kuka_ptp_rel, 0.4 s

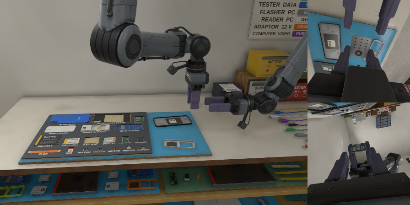R joints -14 38 -65 72 5 58 5, 129 -92 134, 37 93 0, -93 37 -1, 47. L joints -3 12 -60 99 -48 -86 -4, 154 -32 141, 0 -1 -100, -93 37 0, 40. Torso joints 693. Base. Camera -499 472 499, 81 -42 -40, -46 -89 1

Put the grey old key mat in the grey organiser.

R: PTP_REL {A1 -0.47, A2 0.66, A3 0.25, A4 -0.18, A5 0.13, A6 0.90, A7 0.08}
L: PTP_REL {A1 -0.82, A2 7.00, A3 4.60, A4 2.58, A5 -1.92, A6 5.41, A7 -1.81}
L: GRIP(38.4)
